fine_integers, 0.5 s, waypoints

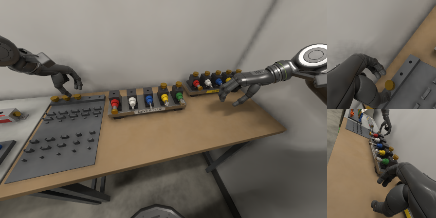R 457 -366 97, 0 28 -96, 44 86 25, 40, tips 15 19 125, 23 74 125, 6 75 125, -10 40 66, -21 39 60. L 665 231 62, 0 0 -100, -93 37 0, 36, tips 15 -21 124, 24 -72 126, 6 -72 125, -10 -40 65, -22 -40 59. Base. Head -15 31. Camera 218 -24 361, 66 -22 -72, -24 -97 7
45655,-36588,9684,-6942,-29727,-4178,4003,1527,1917,12463,2336,7378,12511,644,7460,12529,-990,4036,6615,-2141,3912,5969,66492,23149,6152,-17560,26021,-65,3559,1509,-2142,12418,2386,-7191,12552,599,-7213,12497,-955,-4019,6548,-2169,-3957,5929,0,0,0,-2565,5394

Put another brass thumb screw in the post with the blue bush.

45677,-36573,9657,-6940,-29719,-4178,4037,1539,1892,12464,2361,7394,12491,642,7490,12546,-916,4033,6609,-2127,3886,5938,66373,23127,3272,-17533,25984,61,3483,1513,-2298,12418,2384,-7044,12551,598,-7116,12495,-955,-4020,6502,-2155,-3957,5884,-3,4,-1,-2557,5394
